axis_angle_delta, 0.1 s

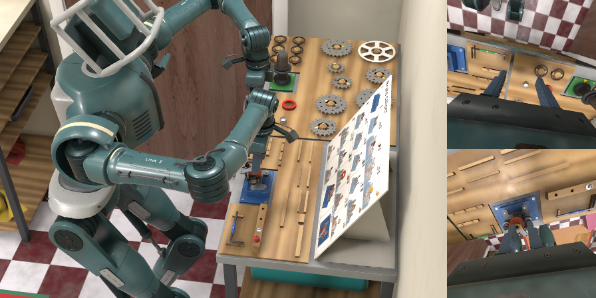R 409 -18 99, -9 0 -100, -4 -100 0, 24. L 376 233 112, 0 -1 -100, 1 100 -1, 61. Base. Camera 630 -1411 1428, -16 73 -67, 98 17 -5

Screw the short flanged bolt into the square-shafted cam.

right position: 0.8 -4.5 0.4; rotation: -0.01 -0.93 0.37 1.3; gripper: 1.9
left position: 0.0 0.0 0.0
